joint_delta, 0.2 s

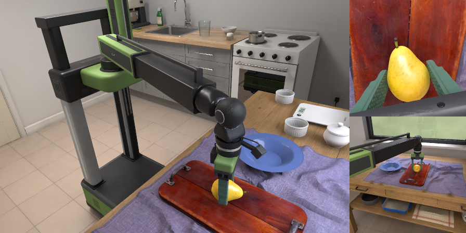R joints 20 367 0 -90 -36, 883 -300 62, 0 0 -100, 27 -96 0, 66. Torso joints 678. Camera 1138 -790 614, -58 66 -48, 77 63 -6

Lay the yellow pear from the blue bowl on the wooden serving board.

R500500500500500498 T486
